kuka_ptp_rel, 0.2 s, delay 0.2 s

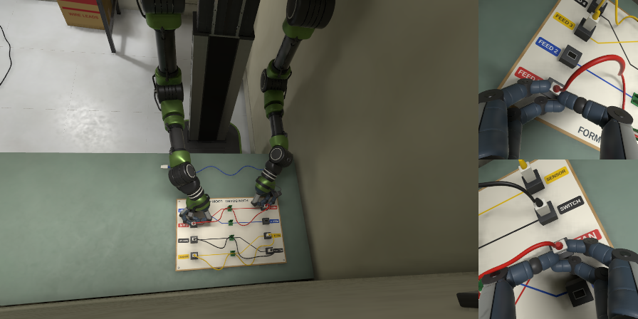R joints -8 3 88 37 -49 92, 612 -115 31, 51 -8 -86, -31 -95 -10, 0, tips 0 -8 126, 12 16 133, -12 -3 126. L joints -1 -9 99 42 -47 87, 553 175 35, 55 10 -83, 39 -91 15, 0, tips 0 7 128, 12 -17 133, -12 2 126. Torso joints 680. Base. Camera 844 -161 1162, -40 20 -89, 8 98 18

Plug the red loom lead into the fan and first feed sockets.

R: PTP_REL {A1 -0.13, A2 1.46, A3 -0.41, A4 -2.13, A5 -3.66, A6 2.76}
L: SET_thumb({thumb_x 0.0, thumb_y 1.0, thumb_z 1.4})
L: SET_index({index_x 0.0, index_y 0.1, index_z -1.0})
